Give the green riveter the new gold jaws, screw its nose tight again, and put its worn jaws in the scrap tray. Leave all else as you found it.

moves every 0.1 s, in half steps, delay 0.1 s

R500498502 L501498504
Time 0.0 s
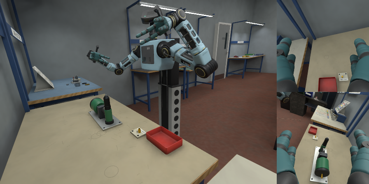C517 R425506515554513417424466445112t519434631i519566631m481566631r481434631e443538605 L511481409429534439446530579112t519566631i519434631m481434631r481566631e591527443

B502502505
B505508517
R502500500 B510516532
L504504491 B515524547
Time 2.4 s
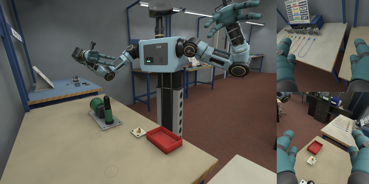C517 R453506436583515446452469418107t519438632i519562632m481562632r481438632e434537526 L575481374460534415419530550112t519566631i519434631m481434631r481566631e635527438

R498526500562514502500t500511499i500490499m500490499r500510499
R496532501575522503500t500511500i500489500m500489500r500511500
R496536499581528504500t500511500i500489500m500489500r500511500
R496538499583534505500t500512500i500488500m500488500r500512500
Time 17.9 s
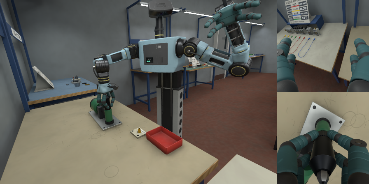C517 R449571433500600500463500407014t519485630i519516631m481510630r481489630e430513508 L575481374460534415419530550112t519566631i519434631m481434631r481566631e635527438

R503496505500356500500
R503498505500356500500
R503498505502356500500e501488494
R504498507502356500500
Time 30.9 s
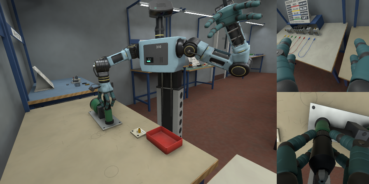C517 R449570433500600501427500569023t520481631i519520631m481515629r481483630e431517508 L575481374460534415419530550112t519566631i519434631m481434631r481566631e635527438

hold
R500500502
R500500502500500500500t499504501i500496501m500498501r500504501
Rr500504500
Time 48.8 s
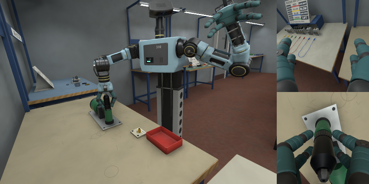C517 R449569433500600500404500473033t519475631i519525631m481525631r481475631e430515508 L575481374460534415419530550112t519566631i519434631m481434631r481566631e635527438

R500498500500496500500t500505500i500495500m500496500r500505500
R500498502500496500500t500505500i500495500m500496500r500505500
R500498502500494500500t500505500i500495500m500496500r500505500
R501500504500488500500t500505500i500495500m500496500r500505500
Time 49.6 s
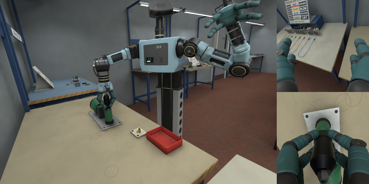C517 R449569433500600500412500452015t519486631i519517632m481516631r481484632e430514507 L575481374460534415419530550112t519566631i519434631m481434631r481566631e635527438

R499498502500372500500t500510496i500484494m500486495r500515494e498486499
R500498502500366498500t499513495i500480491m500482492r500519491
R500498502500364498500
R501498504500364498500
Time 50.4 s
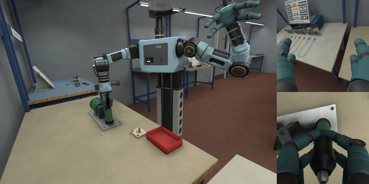C517 R449569433500600501540501408009t519489630i519514630m481514630r481487630e430512507 L575481374460534415419530550112t519566631i519434631m481434631r481566631e635527438

R501496504500362500500
R501496504500364498500e500492498
R501496504500364498500
R501496504500364500500
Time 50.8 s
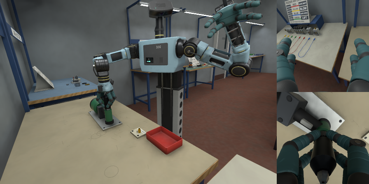C517 R449569433500600501597500478009t519489630i519514630m481514630r481487630e429510507 L575481374460534415419530550112t519566631i519434631m481434631r481566631e635527438

R501496504498364500500e499488496
R501496504500364500500
R501496504500364500500
R501494504500362500500
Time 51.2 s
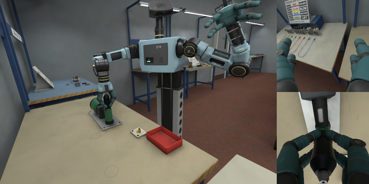C517 R449569433500600500583500556009t519489630i519514630m481514630r481487630e429508507 L575481374460534415419530550112t519566631i519434631m481434631r481566631e635527438

R501492504500362500500
R501490504500370500500e500488498
R501492504500410500500
R500494502500454498500
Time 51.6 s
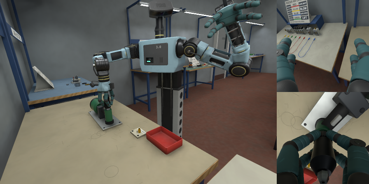C517 R449568433500600501517499599009t519489630i519514630m481514630r481487630e429507507 L575481374460534415419530550112t519566631i519434631m481434631r481566631e635527438

hold
R499498502
hold
R499496504
R501484504
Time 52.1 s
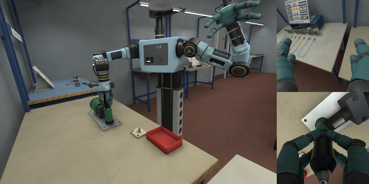C517 R449568433500600501505499600009t519489630i519514630m481514630r481487630e429507507 L575481374460534415419530550112t519566631i519434631m481434631r481566631e635527438

R501470504
R500454502
R500442502
R500434502
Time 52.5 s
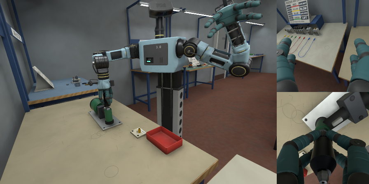C517 R449564433500600500505499600009t519489630i519514630m481514630r481487630e429505507 L575481374460534415419530550112t519566631i519434631m481434631r481566631e635527438

R505434503
R530436505
R561444506
R596462508e516480472
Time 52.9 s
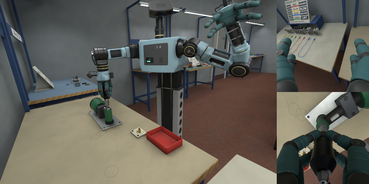C517 R451553433500600500505500600009t519489630i519514630m481514630r481487630e429501507 L575481374460534415419530550112t519566631i519434631m481434631r481566631e635527438

R617486510
R624518510
R613548509500500500500
R586582509
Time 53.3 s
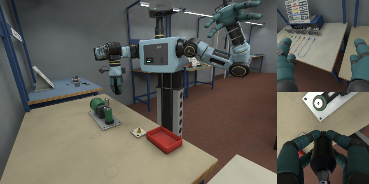C517 R469550434500600500505500600009t519489630i519514630m481514630r481487630e432499501 L575481374460534415419530550112t519566631i519434631m481434631r481566631e635527438

R557610507
R530624505
R513630503e514554497
R505630505
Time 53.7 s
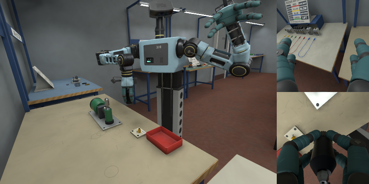C517 R481567435500600501505499600009t519489630i519514630m481514630r481487630e437507497 L575481374460534415419530550112t519566631i519434631m481434631r481566631e635526438

R501622504
R499600504
R499576502
R497550503
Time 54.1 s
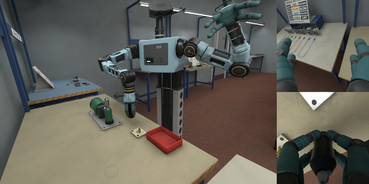C517 R482588435500600501505499600009t519489630i519514630m481514630r481487630e440516496 L575481374460534415419530550112t519566631i519434631m481434631r481566631e635527438

R499530502
R499514504
hold
hold
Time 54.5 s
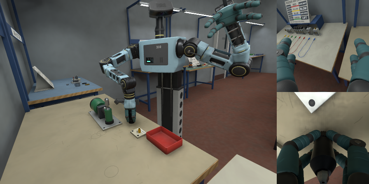C517 R482595435500600501505499600009t519489630i519514630m481514630r481487630e441520496 L575481374460534415419530550112t519566631i519434631m481434631r481566631e635527438

hold
R499500502t499508496i500485493m500487494r500514493
Rt499499499i500496498m500497498r500503498
Rt499488501i500509501m500509501r500490501
Rt499485501i500513501m500513501r500486501
Rt500486501i500514501m500514501r500485501
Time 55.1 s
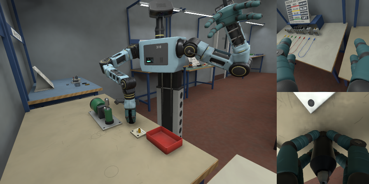C517 R482596435500600500505500600014t519485630i519515630m481516630r481485630e441520496 L575481374460534415419530550112t519566631i519434631m481434631r481566631e635527438

R500498502t500493500i500509500m500508500r500491500
Rt500498500i500503500m500503500r500497500
Rt500501500
hold
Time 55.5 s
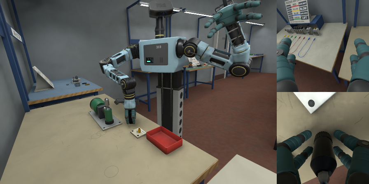C517 R482596435500600501505499600039t519472631i519528631m481528631r481472631e441520496 L575481374460534415419530550112t519566631i519434631m481434631r481566631e635527438

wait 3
R500486502t500501500i500497500m500498500r500502500
R500472502500506500500t500506499i500491498m500491498r500509498
R499460502500530500500t500502500i500497500m500498500r500503500
R499454502500560500500t500506499i500490498m500491498r500509498
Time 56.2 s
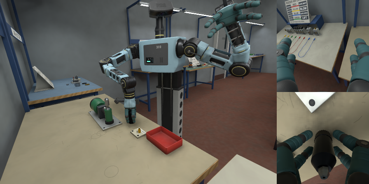C517 R482594435500600500506500600033t519475631i519524631m481525630r481475631e440519496 L575481374460534415419530550112t519566631i519434631m481434631r481566631e635527438

R499450502500592500500t500499501i500502501m500502501r500498501
R499446504500614500500m500502501e492486502
R501444504500626500500i500505501
R500442502500630500500
